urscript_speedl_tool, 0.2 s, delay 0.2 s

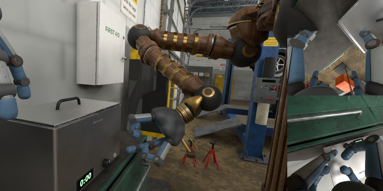R -26 233 499, -80 59 -8, -50 -75 -43, 15, tips 0 0 179, 35 0 132, 0 34 132, -34 0 132. L -271 52 240, 0 100 0, 29 0 96, 195, tips 0 110 179, 110 0 179, 0 -110 179, -110 0 179. Camera 288, 1 13 99, 100 -6 0

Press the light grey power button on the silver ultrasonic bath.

speedl(in_tool([-0.007, -0.005, 0.059, 0.00, 0.00, 0.00]), a=5) # right
rq_move(236) # right
set_thumb([0.000, 0.000, 0.000]) # right
set_index([0.000, 0.000, 0.000]) # right
set_middle([0.000, 0.000, 0.000]) # right
set_ring([0.000, 0.000, 0.000]) # right
speedl(in_tool([0.000, 0.000, 0.000, 0.00, 0.00, 0.00]), a=5) # left
rq_move(0) # left
set_thumb([0.000, 0.000, 0.000]) # left
set_index([0.000, 0.000, 0.000]) # left
set_middle([0.000, 0.000, 0.000]) # left
set_ring([0.000, 0.000, 0.000]) # left
